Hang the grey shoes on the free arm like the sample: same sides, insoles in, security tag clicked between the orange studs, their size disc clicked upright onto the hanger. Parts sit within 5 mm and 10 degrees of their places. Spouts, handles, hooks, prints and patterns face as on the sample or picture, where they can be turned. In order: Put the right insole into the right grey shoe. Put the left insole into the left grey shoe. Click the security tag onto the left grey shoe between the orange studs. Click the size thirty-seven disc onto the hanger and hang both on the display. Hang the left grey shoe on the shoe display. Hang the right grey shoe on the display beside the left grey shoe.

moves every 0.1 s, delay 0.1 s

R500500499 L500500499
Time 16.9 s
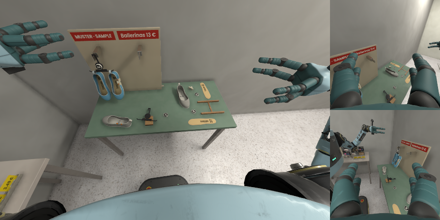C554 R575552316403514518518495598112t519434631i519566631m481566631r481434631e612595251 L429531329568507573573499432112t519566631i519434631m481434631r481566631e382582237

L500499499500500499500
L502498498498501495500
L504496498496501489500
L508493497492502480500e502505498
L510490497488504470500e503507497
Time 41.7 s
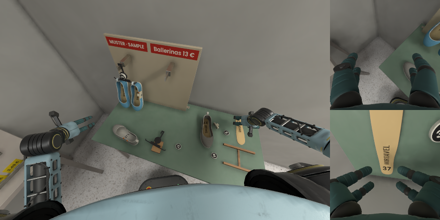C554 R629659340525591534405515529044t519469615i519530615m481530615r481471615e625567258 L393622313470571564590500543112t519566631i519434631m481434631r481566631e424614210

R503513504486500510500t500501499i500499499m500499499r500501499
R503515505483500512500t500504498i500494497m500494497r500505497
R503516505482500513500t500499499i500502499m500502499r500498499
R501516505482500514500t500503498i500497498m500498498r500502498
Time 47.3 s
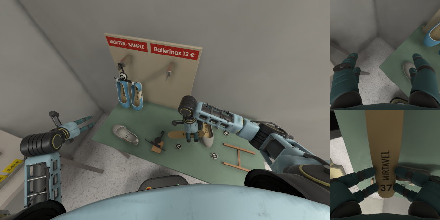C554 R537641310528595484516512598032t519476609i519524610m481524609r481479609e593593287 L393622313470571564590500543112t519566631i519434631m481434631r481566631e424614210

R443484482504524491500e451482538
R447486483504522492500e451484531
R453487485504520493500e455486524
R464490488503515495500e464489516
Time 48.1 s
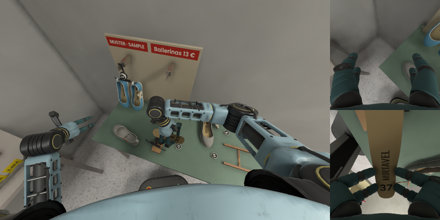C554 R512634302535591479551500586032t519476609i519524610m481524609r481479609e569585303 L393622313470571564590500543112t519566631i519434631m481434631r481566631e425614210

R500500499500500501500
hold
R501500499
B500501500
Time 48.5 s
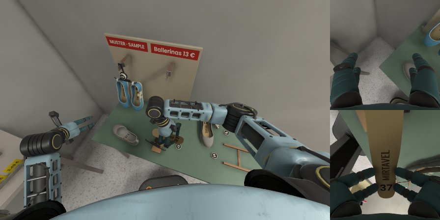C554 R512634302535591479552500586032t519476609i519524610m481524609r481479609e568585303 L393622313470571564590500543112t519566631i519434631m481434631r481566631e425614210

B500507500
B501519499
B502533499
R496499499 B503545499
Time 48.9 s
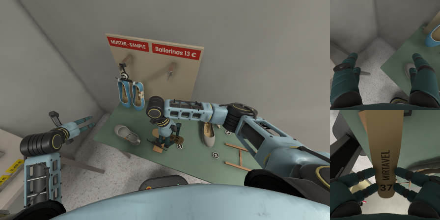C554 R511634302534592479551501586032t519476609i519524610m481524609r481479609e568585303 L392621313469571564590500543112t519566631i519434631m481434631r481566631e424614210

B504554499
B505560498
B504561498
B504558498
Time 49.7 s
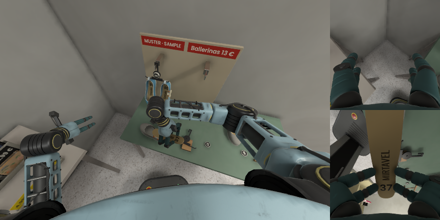C554 R512634302535591479551500586032t519476609i519524610m481524609r481479609e572585303 L394622313470571564590499543112t519566631i519434631m481434631r481566631e428614210

hold
hold
hold
hold
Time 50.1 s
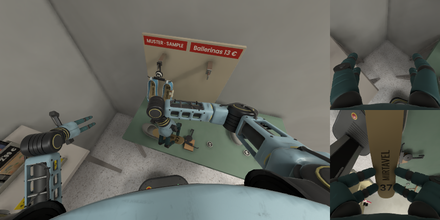C554 R512634302534592479551500586032t519476609i519524610m481524609r481479609e568585303 L393621313470571564590500543112t519566631i519434631m481434631r481566631e424614210

hold
hold
hold
hold
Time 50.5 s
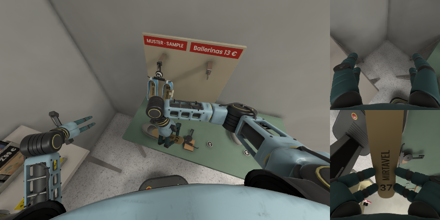C554 R512634302535591479551500586032t519476609i519524610m481524609r481479609e569585303 L393622313470571564590500543112t519566631i519434631m481434631r481566631e425614210

R503503507e502494503
R506507516e503486507
R510514530e505476512
R514518542e504471514
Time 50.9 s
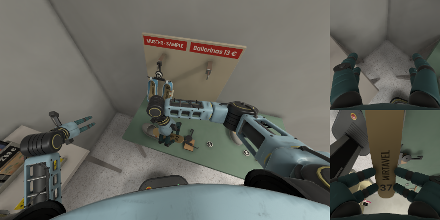C554 R512635305535591479551500586032t519476609i519524610m481524609r481479609e569584304 L393622313470571564590500543112t519566631i519434631m481434631r481566631e425614210

R516521548e502476511
R517520549e499484507
R514517541
R511512530
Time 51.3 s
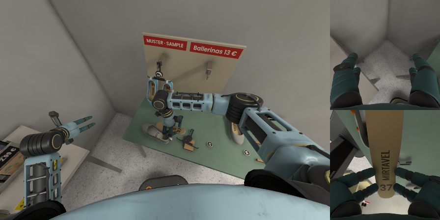C554 R517641319535591478552501586032t519476609i519524610m481524609r481479609e569577307 L393622313470571564590500543112t519566631i519434631m481434631r481566631e425614210

R507507518
hold
hold
hold
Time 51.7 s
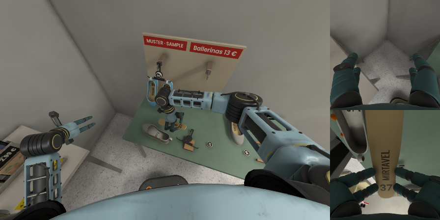C554 R519644325535591479552501586032t519476609i519524610m481524609r481479609e568576308 L393622313470571564590500543112t519566631i519434631m481434631r481566631e425614209

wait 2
R494500493
R487501486500501500500
R477503476
R470505470500502499500
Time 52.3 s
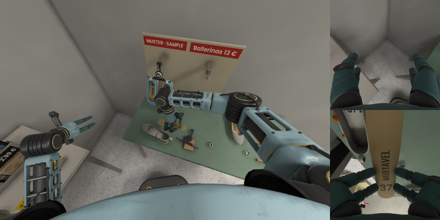C554 R517644324535591479552500586032t519476609i519524610m481524609r481479609e568576308 L393622313470571564590500543112t519566631i519434631m481434631r481566631e425614209

R466512470
R465519477
R468524490
R471526502
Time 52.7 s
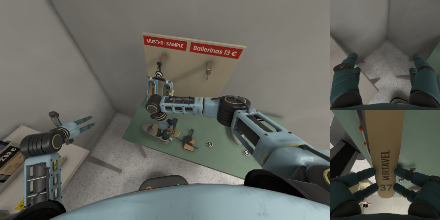C554 R508647315535591478553500585032t519476609i519524610m481524609r481479609e560580307 L393622313470571564590500543112t519566631i519434631m481434631r481566631e425614210

R473523510502500503500
R475520513503500505500
R478517514505500507500
R482515512506500509500
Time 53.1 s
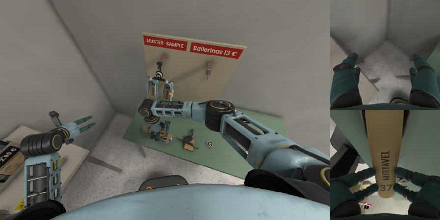C554 R499655317534592479553500585032t519476609i519524610m481524609r481479609e549583304 L393622313470571564590500543112t519566631i519434631m481434631r481566631e425614210

R486513510506500509500
R490510507505500508500
R494506504
R497503502502500503500
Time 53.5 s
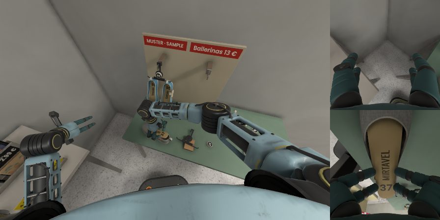C554 R493660320526595483553500585032t519476609i519524610m481524609r481479609e547584303 L393622313470571564590500543112t519566631i519434631m481434631r481566631e425614210

hold
R501500500501500501500
hold
R501499499
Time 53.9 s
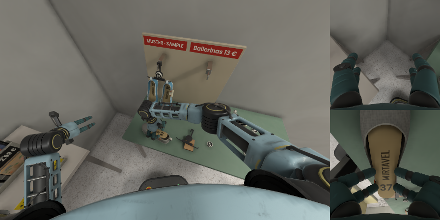C554 R492660321524596485553500585032t519476609i519524610m481524609r481479609e547584303 L393622313470571564590500543112t519566631i519434631m481434631r481566631e425614210

hold
Rt500503499i500493496m500494497r500507497
Rt500501500i500498499m500498499r500502499
Rt500499500i500501500m500501500r500499500
Rt500498501i500502502m500502502r500497500
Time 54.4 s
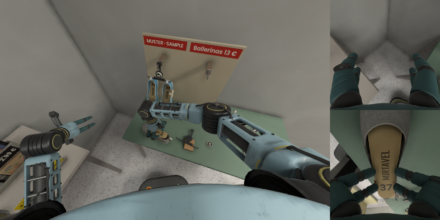C554 R492660321524596485553500585032t519476609i519524610m481524609r481479609e547584303 L393622313470571564590500543112t519566631i519434631m481434631r481566631e425614210

Rt500497502i500503503m500503503r500495501
Rt500492506i500507506m500508506r500490506
Rr500491506
Rt500495504
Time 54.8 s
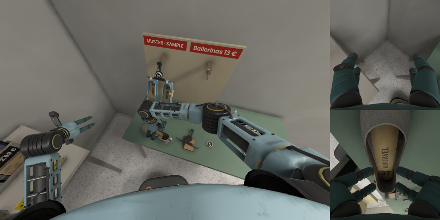C554 R492660321524596485553500585042t519471613i519529614m481529613r481472612e547584303 L393622313470571564590500543112t519566631i519434631m481434631r481566631e425614210

hold
Rm500501501
R501498500i500501500
R500491501
R500483503501500500500e503490506
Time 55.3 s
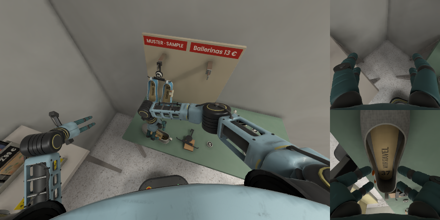C554 R492660321524596485553500585048t519468616i519532616m481532616r481468615e547584303 L393622313470571564590500543112t519566631i519434631m481434631r481566631e425614210

R510475508505502501500
R524471512510503503500
R542472518515505505500
R555475520519506506500
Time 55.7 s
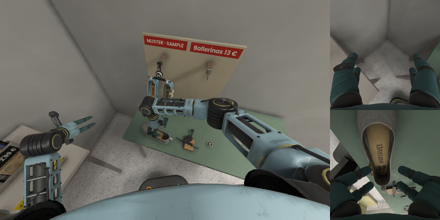C554 R496653324522597491555495583048t519468616i519532616m481532616r481468615e552581305 L393622313470571564590500543112t519566631i519434631m481434631r481566631e425614210

R564479522520507506500
R567481522521507505500e575482492
R568484521521507504500e572482486
R569487520520507504500e568482480
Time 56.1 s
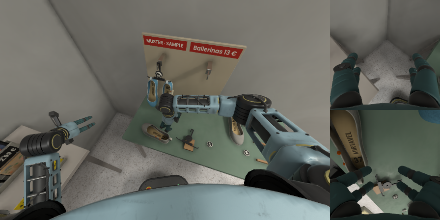C554 R514646332515598511562482577049t519468616i519532616m481532616r481468615e575577306 L393622313470571564590500543112t519566631i519434631m481434631r481566631e424614210

R569491519519507504500e564484474
R570494519518507503500
R570496519517508503500
R570497518516508502500
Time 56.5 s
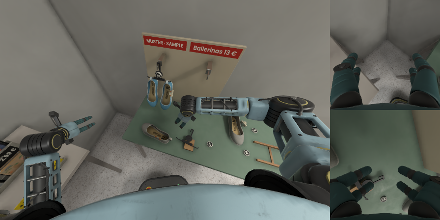C554 R535643339512594530568470567049t519468616i519532616m481532616r481468615e596571299 L393622313470571564590500543112t519566631i519434631m481434631r481566631e424614210

R571497518514509502500
R571498518513509501500
R571498518512509501500
R571499518511509501500
